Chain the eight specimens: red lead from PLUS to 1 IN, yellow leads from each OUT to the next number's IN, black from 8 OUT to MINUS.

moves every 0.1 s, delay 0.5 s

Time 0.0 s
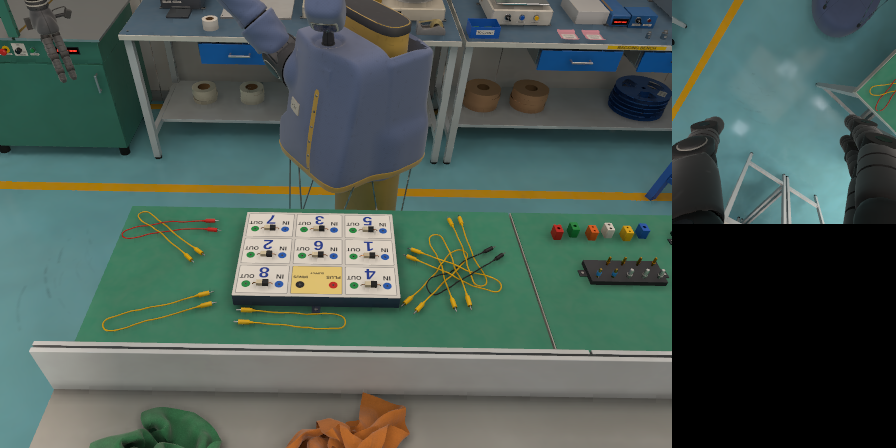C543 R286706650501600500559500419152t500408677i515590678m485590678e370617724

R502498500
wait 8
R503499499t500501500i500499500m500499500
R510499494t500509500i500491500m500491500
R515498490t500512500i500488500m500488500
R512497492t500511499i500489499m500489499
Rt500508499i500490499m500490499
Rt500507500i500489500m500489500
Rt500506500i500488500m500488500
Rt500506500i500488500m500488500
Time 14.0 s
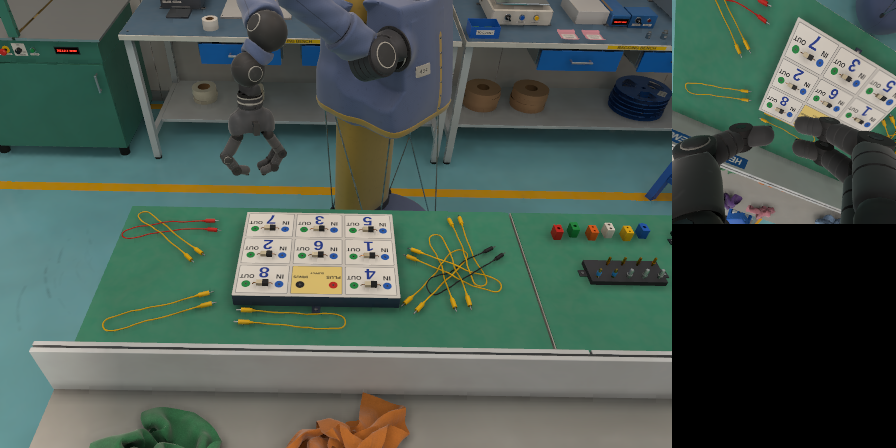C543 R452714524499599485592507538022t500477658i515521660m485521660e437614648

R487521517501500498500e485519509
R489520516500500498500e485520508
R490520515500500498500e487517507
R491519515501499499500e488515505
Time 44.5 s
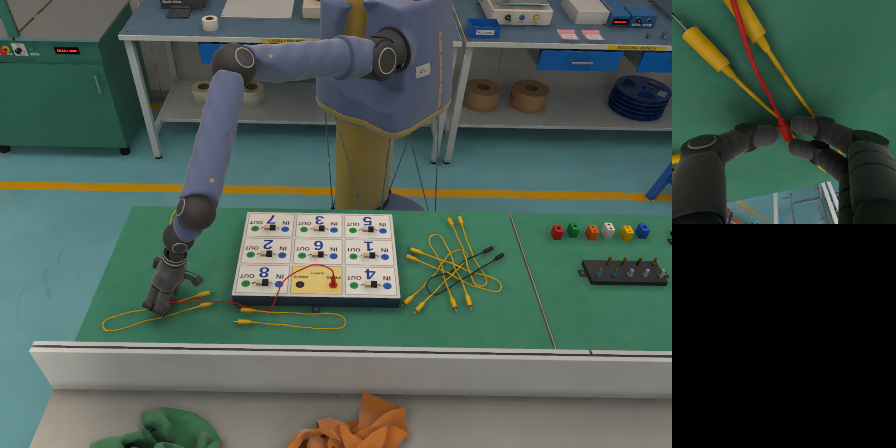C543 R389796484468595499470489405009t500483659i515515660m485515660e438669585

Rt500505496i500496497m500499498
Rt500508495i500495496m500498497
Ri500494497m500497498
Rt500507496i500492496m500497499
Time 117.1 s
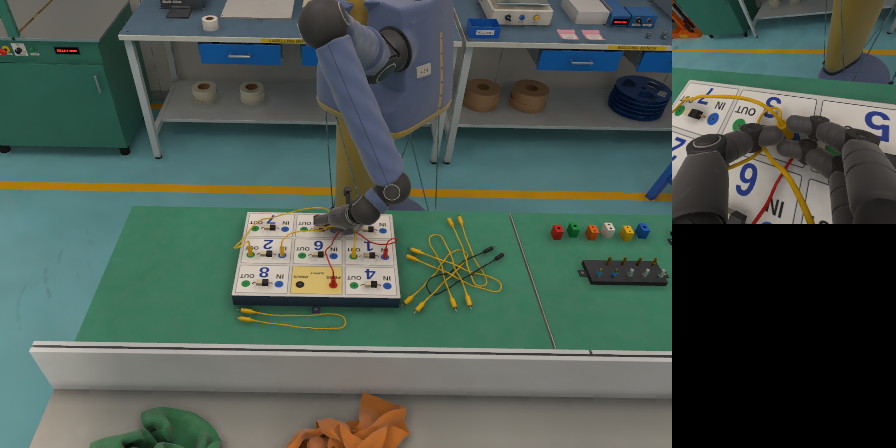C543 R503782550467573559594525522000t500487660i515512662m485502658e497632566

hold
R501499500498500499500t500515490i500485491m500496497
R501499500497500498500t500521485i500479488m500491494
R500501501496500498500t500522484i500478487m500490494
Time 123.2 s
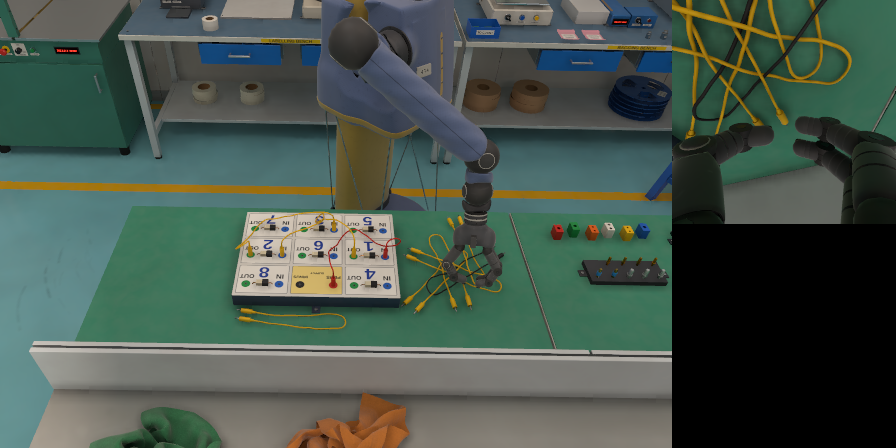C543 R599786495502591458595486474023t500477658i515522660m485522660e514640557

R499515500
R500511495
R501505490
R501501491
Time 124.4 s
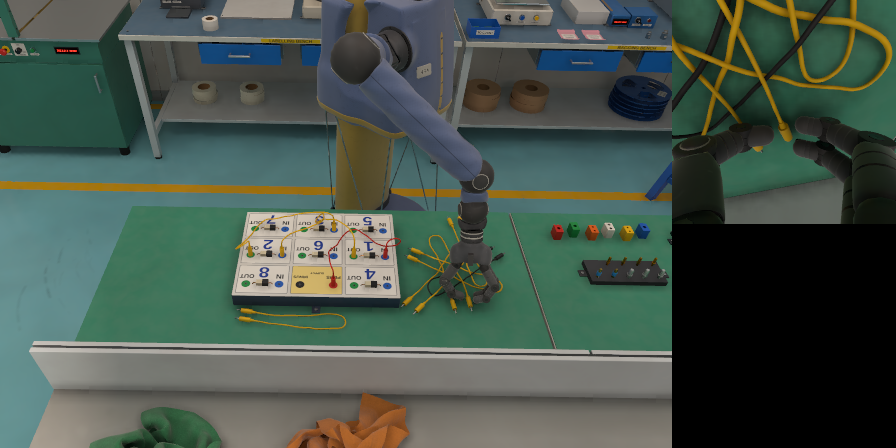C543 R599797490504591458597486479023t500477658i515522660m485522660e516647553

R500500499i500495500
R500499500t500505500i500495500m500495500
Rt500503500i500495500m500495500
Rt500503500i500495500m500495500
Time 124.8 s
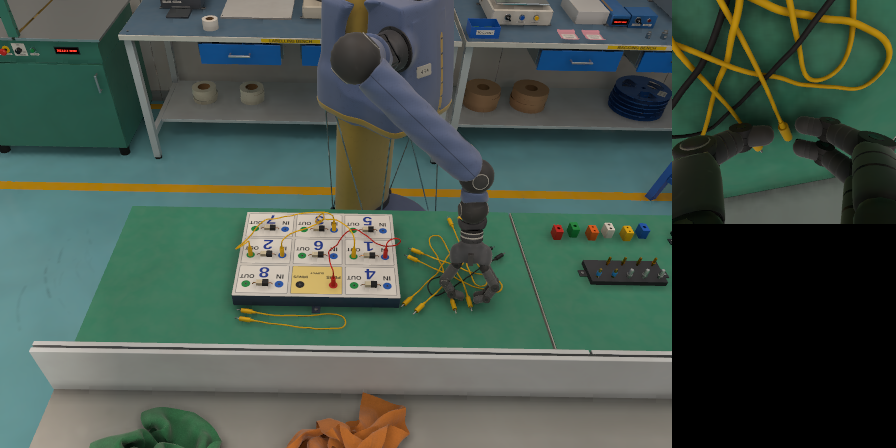C543 R599797490504591458597486479023t500477658i515522660m485522660e516647553

R500498501500500499500t500503500i500495500m500495500
Rt500503500i500495500m500495500
Rt500504500i500495500m500496500
R500499501t500504500i500495500m500496500
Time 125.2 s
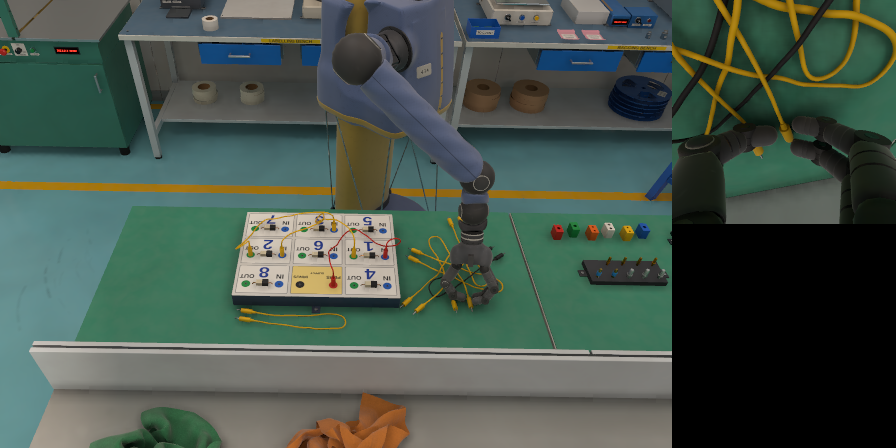C543 R599797489504591458597486478014t500481658i515518660m485518660e517647552

Rt500499500i500500499m500496501
Ri500500499m500496500
Rm500495500
Rm500495500
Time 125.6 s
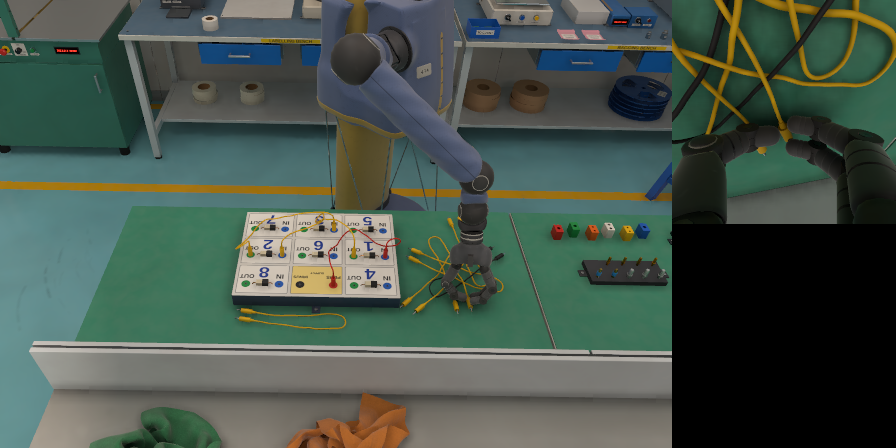C543 R599797489504591458596485478006t500484659i515512660m485512660e516647552

Rt500503499i500498499m500501500
Rt500505498i500497499m500500499
Rt500505498
Rt500505498i500496498
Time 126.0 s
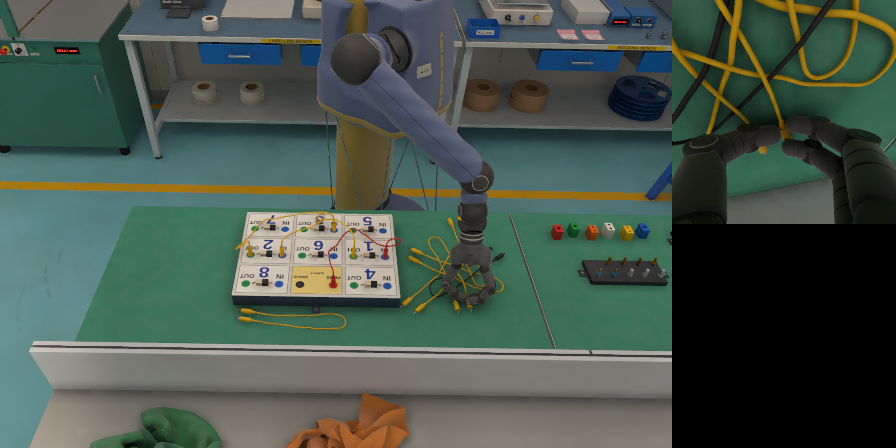C543 R599797489505591458596485478003t500484659i515512660m485507660e516647552

Rm500499500
Ri500495498
hold
Rm500499500
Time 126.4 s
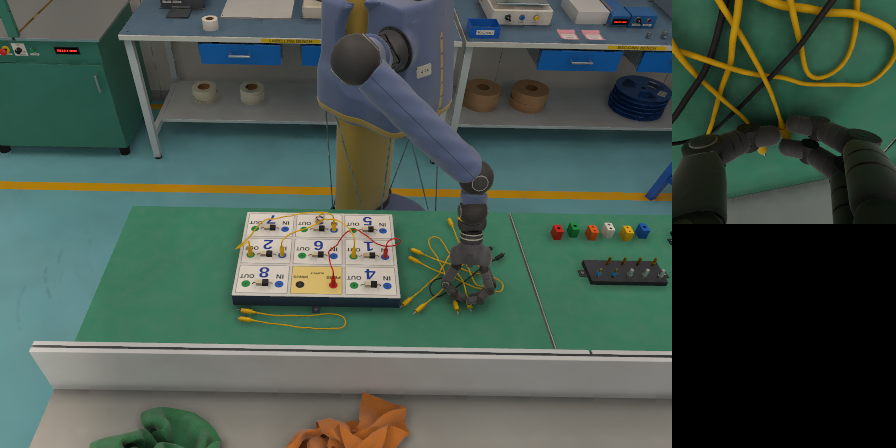C543 R598797489504591458596485478001t500485659i515512660m485505659e516647552

Rt500504498
R500498501t500501498i500498498m500504500
Rt500495500i500505499m500512501
Rt500491501i500509499m500517501
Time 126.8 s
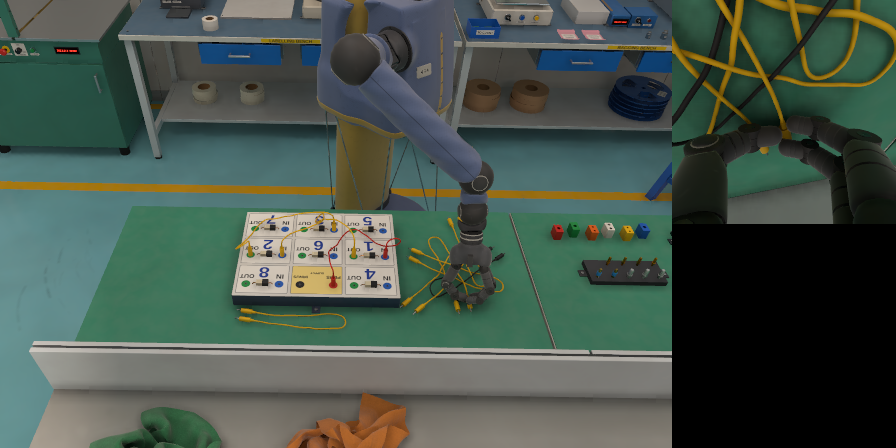C543 R598797489505591458596485478000t500486659i515512661m485504659e516647552

Rt500491501i500510500m500514501
Rt500493500i500506500
Rt500495499
Rt500497500
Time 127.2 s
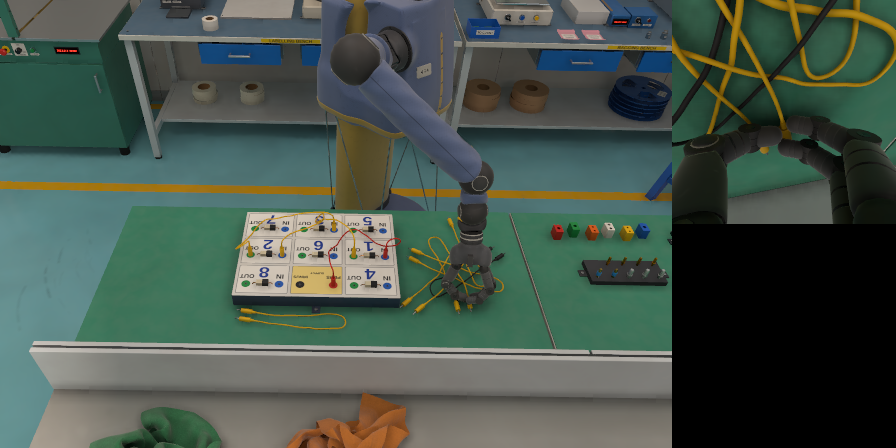C543 R598797489505591458596485478000t500486658i515512661m485505659e516647552

hold
hold
hold
Rt500501500
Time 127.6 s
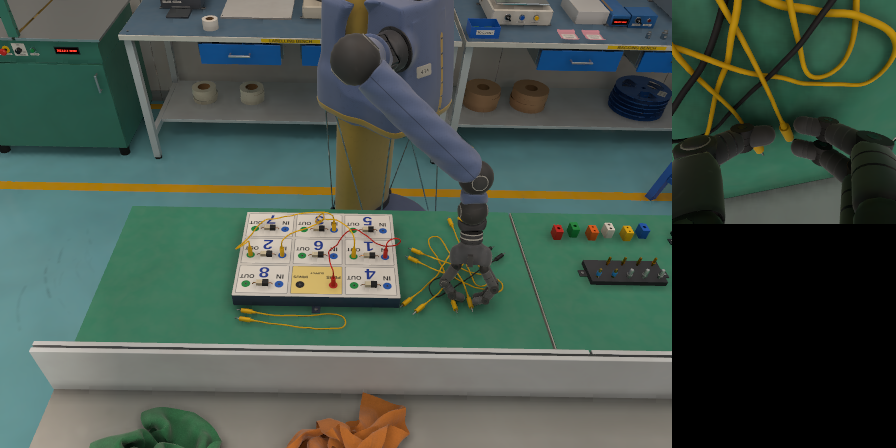C543 R599797489505591458596485478021t500477659i515521660m485520660e516647552

R500497501
R500494501
R500490501t500501500
R500485502
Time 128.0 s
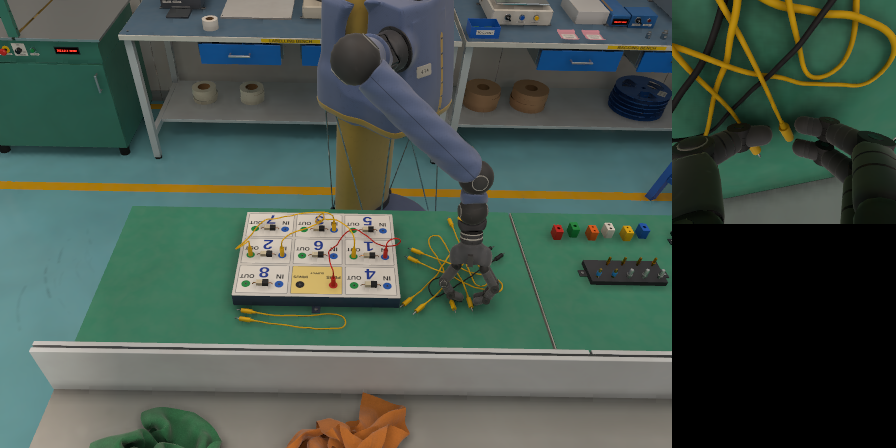C543 R599797489504591458596485478024t500475658i515521660m485521660e516647552

R500483502t500501500
R500485502
R500489501
hold
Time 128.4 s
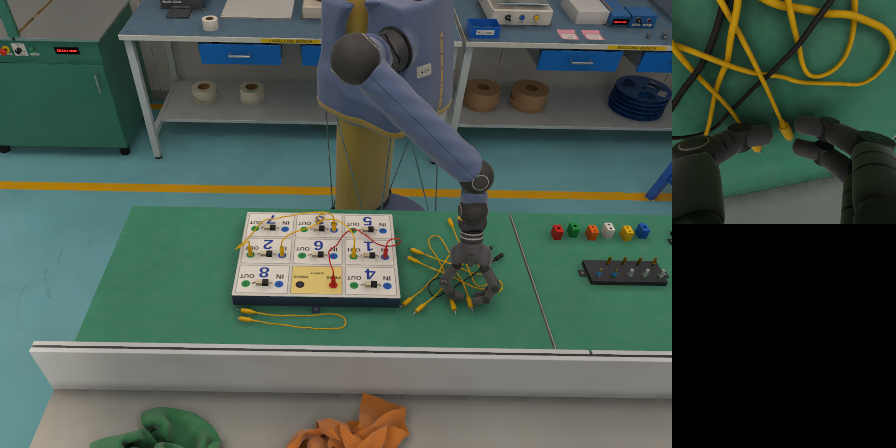C543 R599797489504591458596485478023t500476658i515521660m485521660e515647553

hold
hold
hold
hold
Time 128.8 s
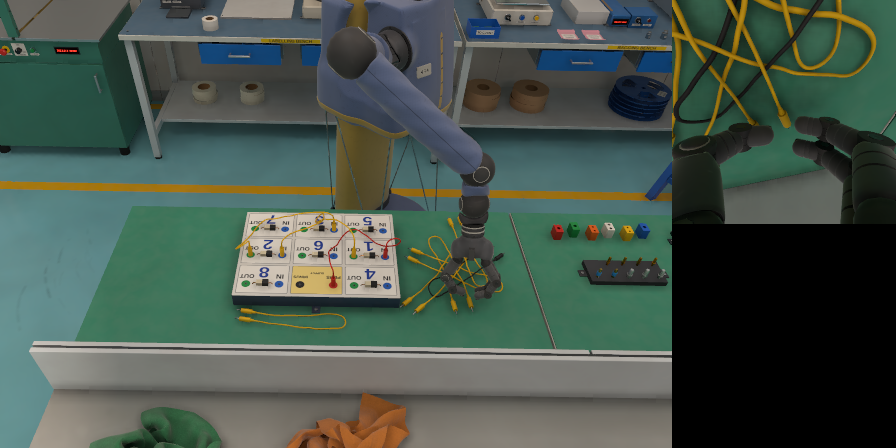C543 R598791489505590458596485478023t500476658i515521660m485521660e513644555

hold
R500497502
hold
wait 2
R500501504
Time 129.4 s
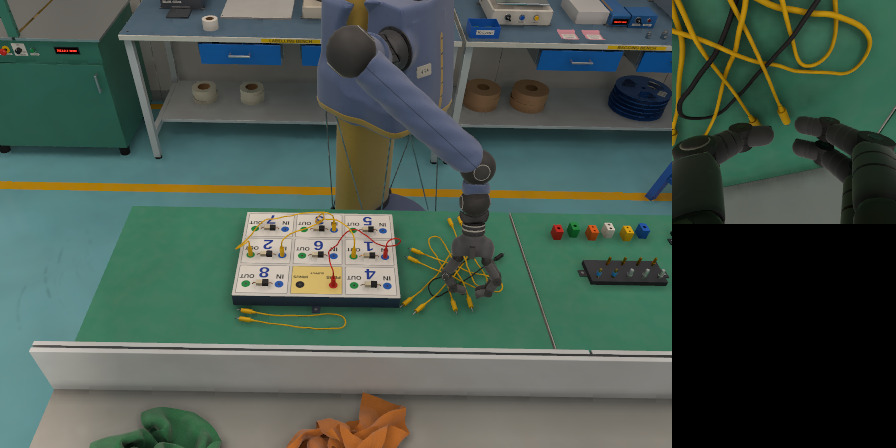C543 R598790489505591458596485478022t500477658i515521660m485521660e513644555

R500505508500499501500
R500510511
R500513510
R501512502
R501508492
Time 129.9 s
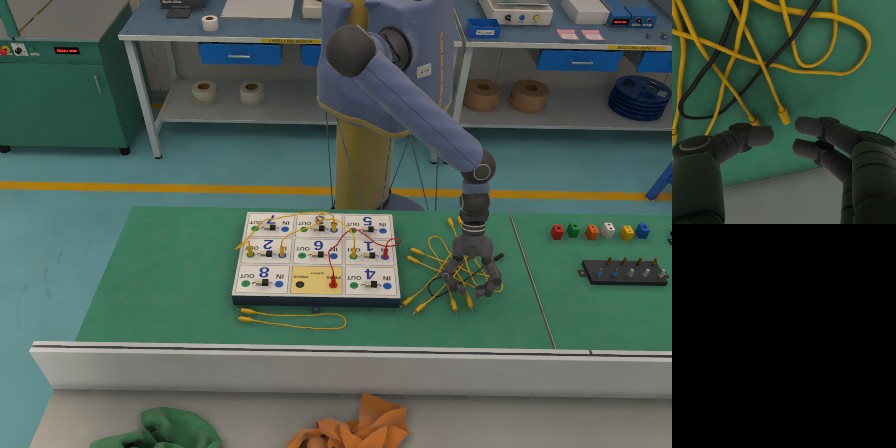C543 R598790489505591458596485478022t500477658i515521660m485521660e513643555

R501504490
R501500492
hold
hold
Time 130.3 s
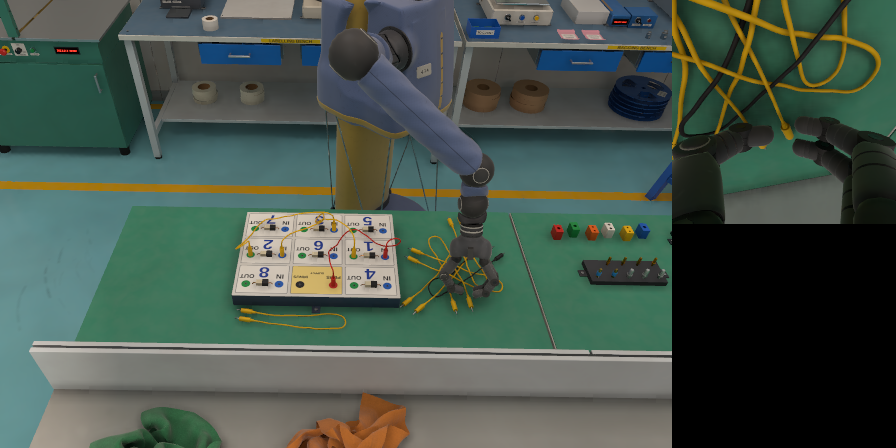C543 R598795493504591458597486479022t500477658i515521660m485521660e515645554

hold
hold
Rt500501500
R500498500
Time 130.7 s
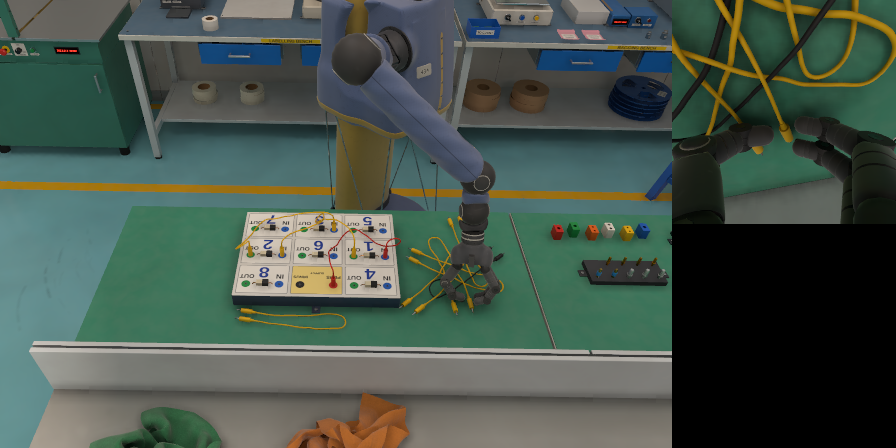C543 R599797488504591458597486479022t500477658i515521660m485521660e516647552

R500498499
R501498498
R501498498
R500499499t500500501
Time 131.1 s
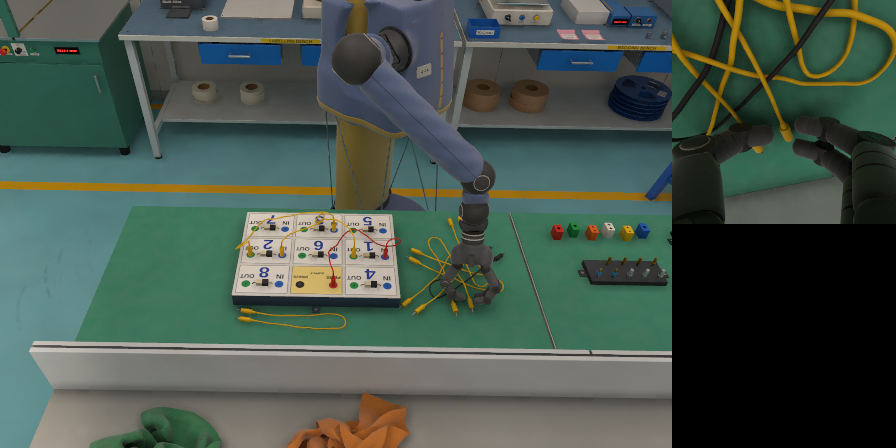C543 R599797488504591458597486479022t500477658i515521660m485521660e516647552

R500501501
hold
R500500501t500505500i500495500m500495500
R500499501500500499500
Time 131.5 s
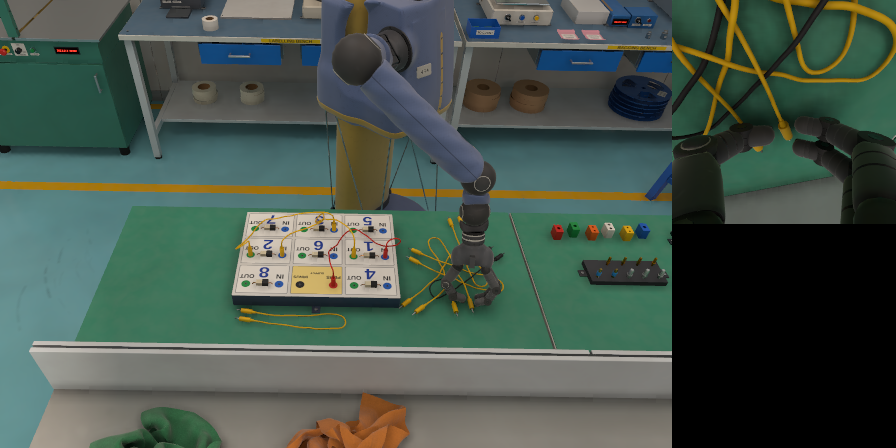C543 R599797487504591458597486479022t500477658i515521660m485521660e517647552

Rt500505499m500495500
Rt500504500i500495500m500495500
Rt500503500i500495500m500495500
Rt500503500i500495500m500495500
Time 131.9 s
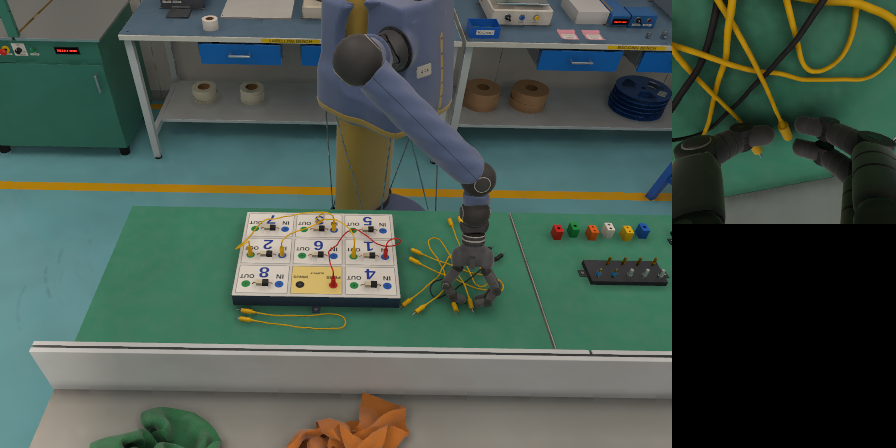C543 R599797487504591458597486479022t500477659i515521660m485521660e517648552

Rt500504500i500495500m500495500
Rt500504500i500495500m500495500
Rt500499499i500501500m500495500
Ri500500499m500495500
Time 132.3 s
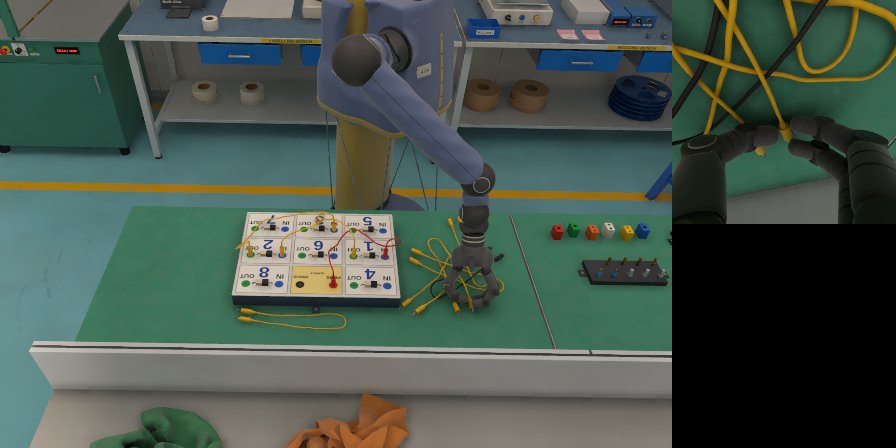C543 R599797487505591458597485479009t500483659i515515660m485515660e516648552

Rm500495500
Rm500496501
Rt500503499i500498499m500500499
Rt500505499i500497499m500500499
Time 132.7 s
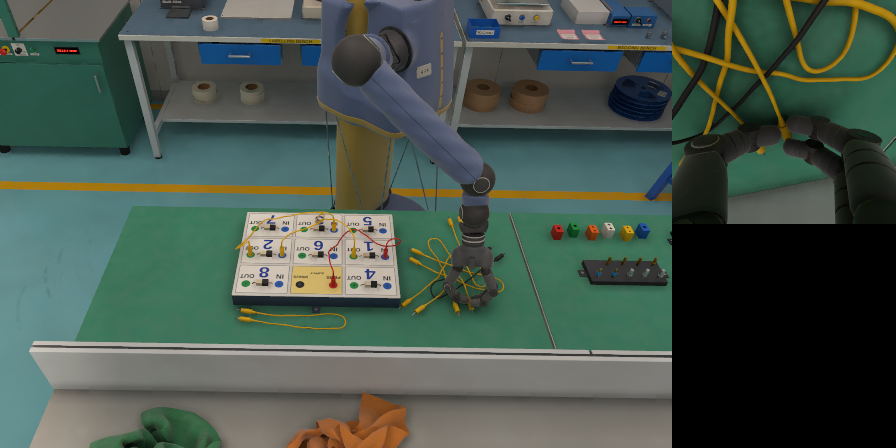C543 R599797487505591458597485479003t500485660i515512661m485509660e516648552

hold
Ri500496499
Rt500504498
hold
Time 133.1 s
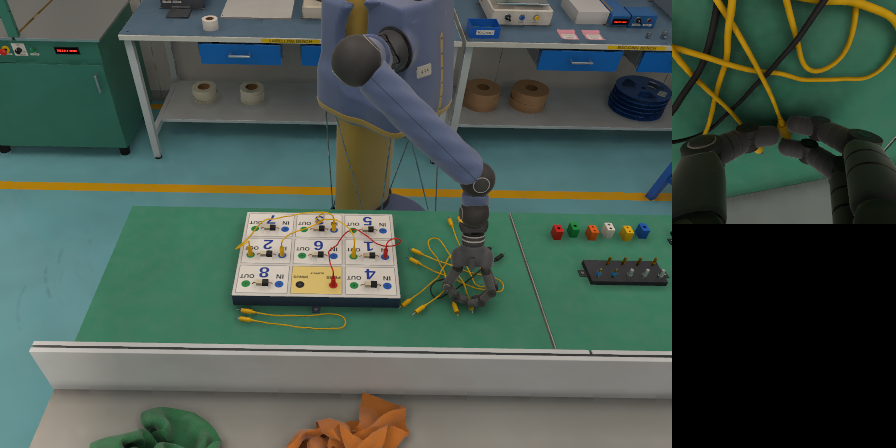C543 R599797487505591458597485479002t500484658i515512660m485504660e516648552

R500499501
hold
Rt500504498i500495498m500499500
Rt500506497i500494497m500498499
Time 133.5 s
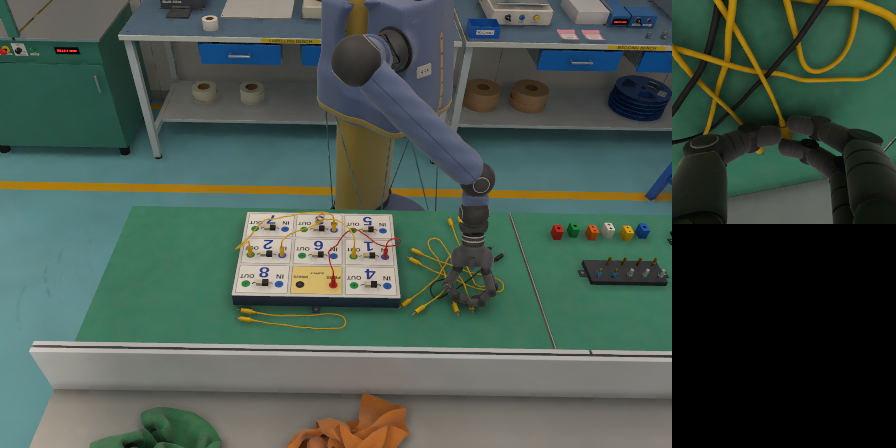C543 R599798487505591458597485479000t500486659i515513661m485504659e516648552

R500497501t500510494i500491495m500495497
R500495501t500514491i500487493m500492495
R500493501t500513492m500494496
R500491502t500508495i500490496m500498499
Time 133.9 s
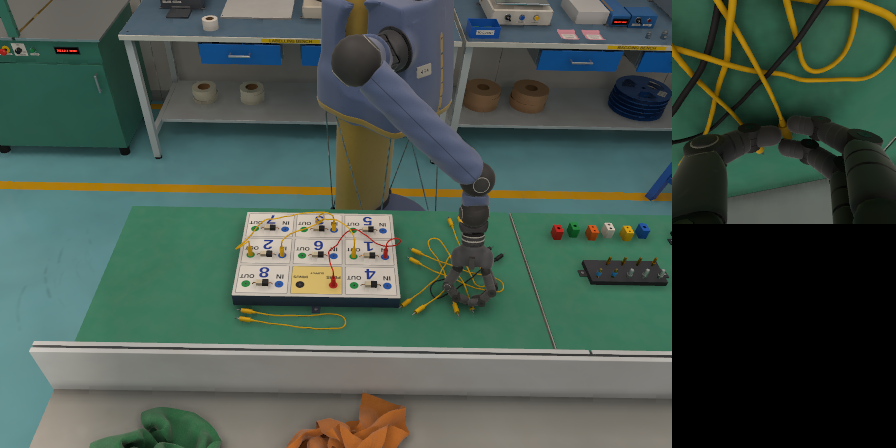C543 R599798487505591458597485479000t500486659i515513661m485504659e516648552

R500490502t500506497i500492497m500500501
R500491501
R500494501t500506496
Rt500507495m500499499
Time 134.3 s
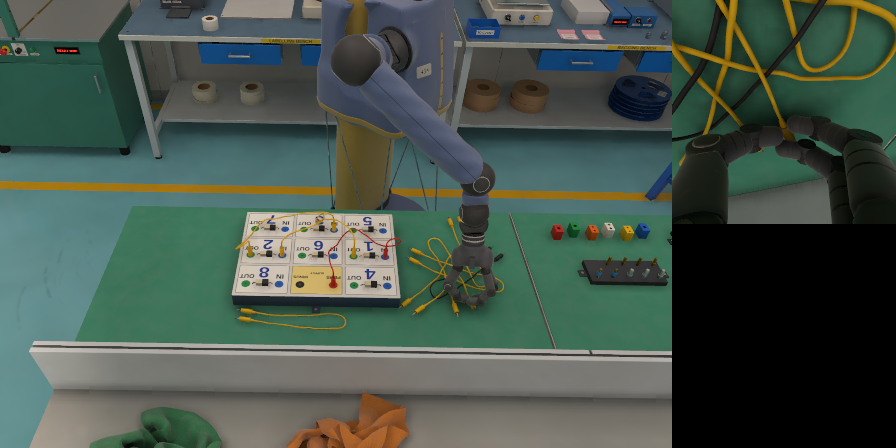C543 R599797487505591458597485479000t500488658i515512660m485500657e516648552

R500498501t500508494i500490495m500498498
Rt500510493i500489494m500497498
Rt500508494i500490495m500498499
Rt500506496i500492496m500499500
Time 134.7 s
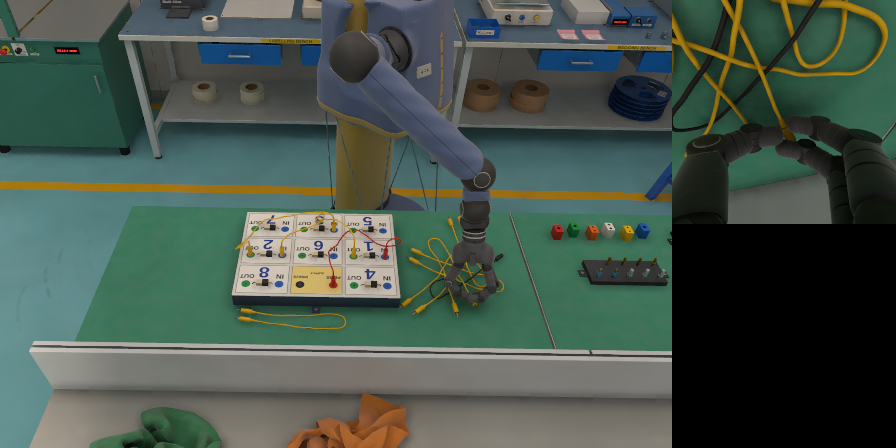C543 R599794487505591458597485479000t500488659i515512661m485501658e515646553

hold
R500497501
R500490501t500507495
R500480502t500508494i500490495m500498498e499491505
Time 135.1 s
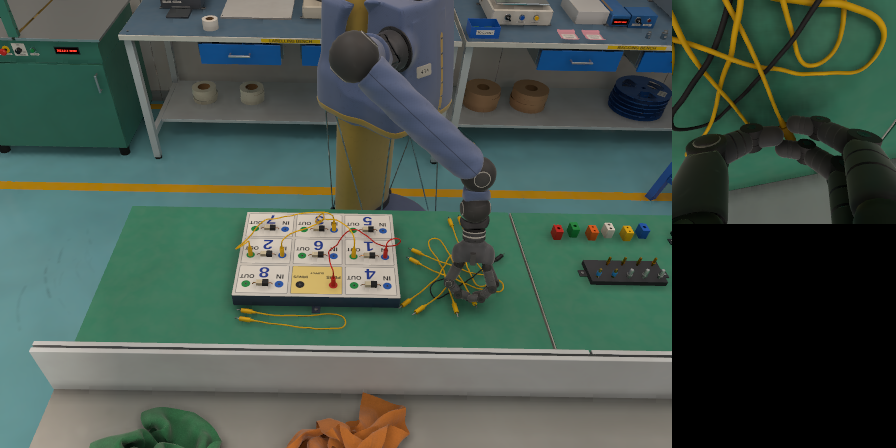C543 R599793487505591458597485479000t500488659i515512661m485500657e515646553

R500464504t500510493i500489494m500497498
R499450506
R497442510498500500500t500508494i500490495m500498499
R496439514497500499500t500510493i500489494m500497498
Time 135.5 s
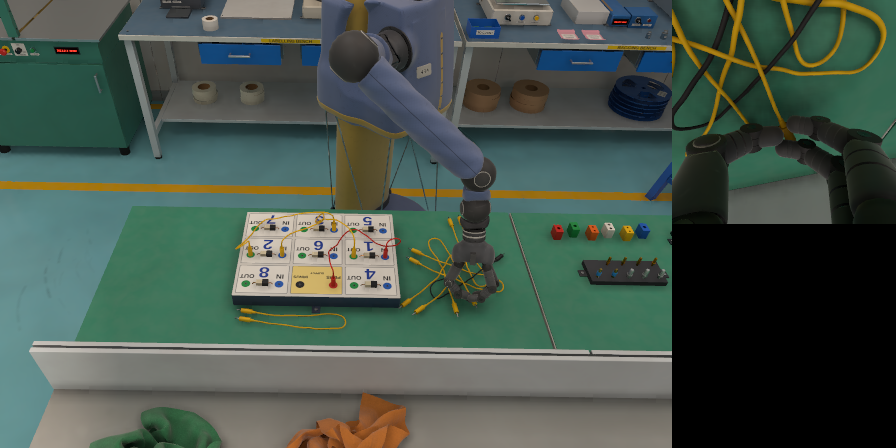C543 R599792487505591458597485479000t500488659i515512661m485501657e514645554

R495437515497500498500t500511493i500488494m500496498
R495438515497500498500t500513491i500487493m500495497
R495438515496500498500t500514490i500485492m500494496
R495438515496500498500
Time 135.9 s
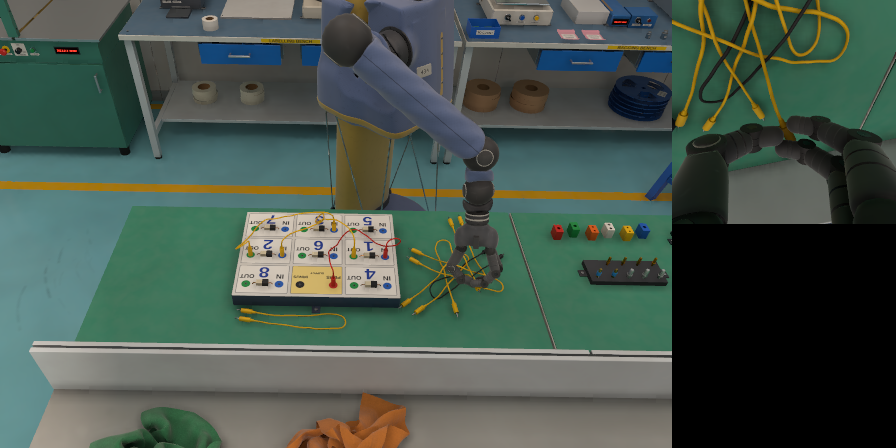C543 R599776488505590457597485479000t500488659i515512661m485500657e511638558

R495438516496500498500t500515490i500484492m500493496
R495438515495500498500
R496437514495500498500
R497438513495500497500e481484526
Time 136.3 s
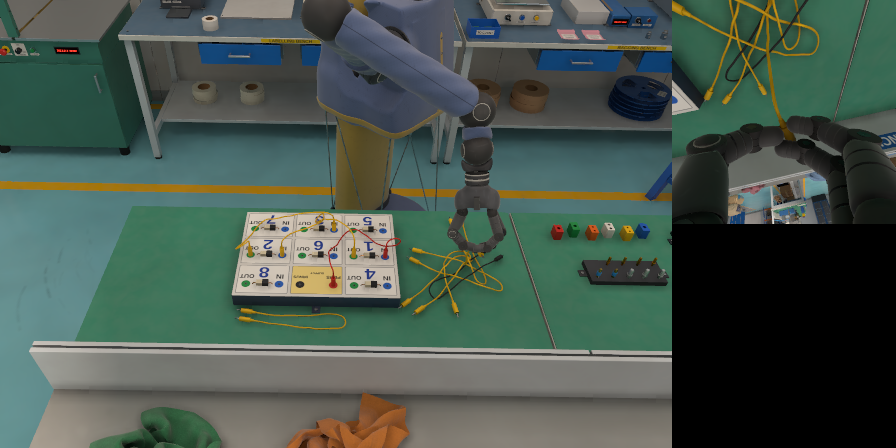C543 R597749494509588453596480481000t500488658i515512661m485500657e498628569

R497437512495499497500
R497436511495499497500
R497437509495500497500
R497438508495500498500
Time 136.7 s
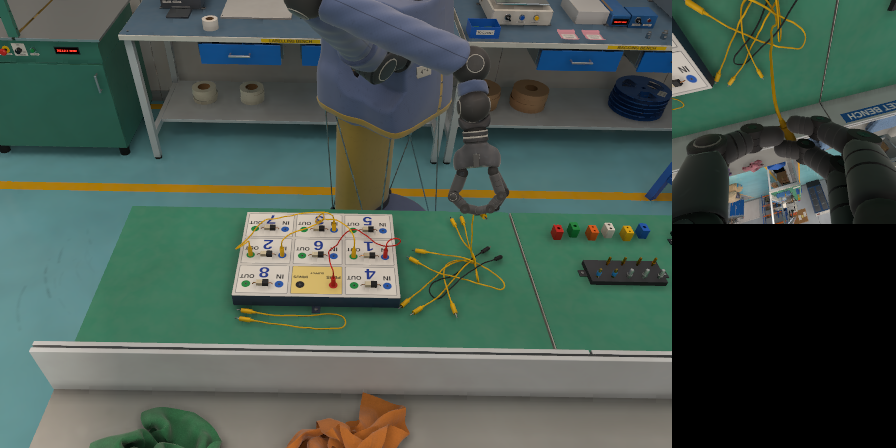C543 R594722500512584446595475483000t500489659i515512661m485499657e487619581

R498437507495500498500
R499436507495500498500
R498436507495500498500
R498437507496500498500e494497511
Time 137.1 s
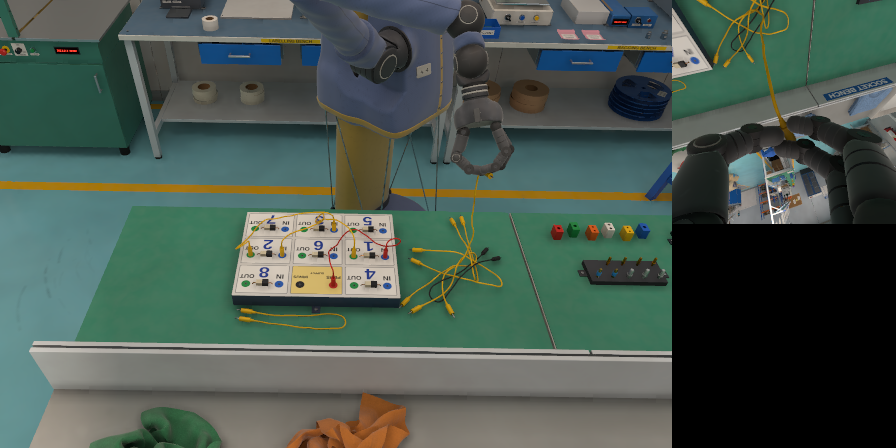C543 R593695504517578440594469486000t500489659i515512661m485499657e479612594

R499437507497499498500e495501503
R498439505497500498500e500495508
R499447506
R500456507499500500500
